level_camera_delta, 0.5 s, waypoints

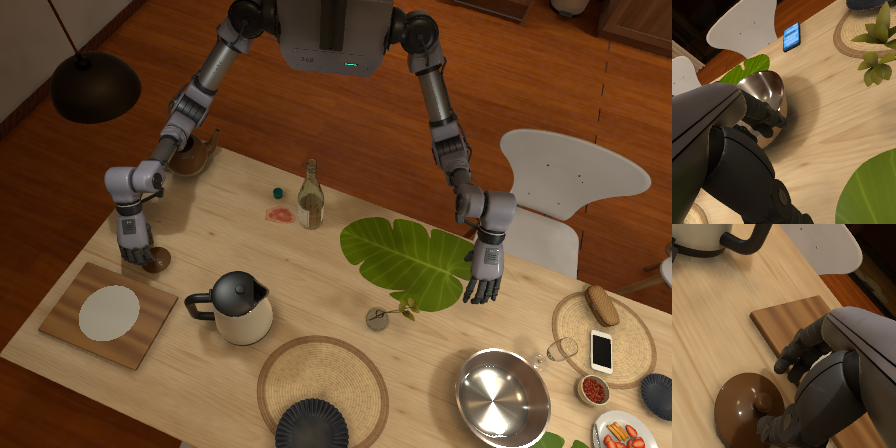R -462 1180 574, 0 100 0, 14 0 -99, 42, tips 15 18 125, 23 75 125, 5 76 125, -13 76 122, -34 77 110. L 417 1075 464, 0 100 0, 9 0 100, 96, tips 15 12 123, 26 -105 124, 5 -106 125, -16 -106 122, -40 -102 103. Base. Camera 1250, 5 87 50, 100 -6 0

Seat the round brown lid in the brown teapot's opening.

R500533501500501501488t500507500i500494500m500495500r500495500l501495500 L500500500
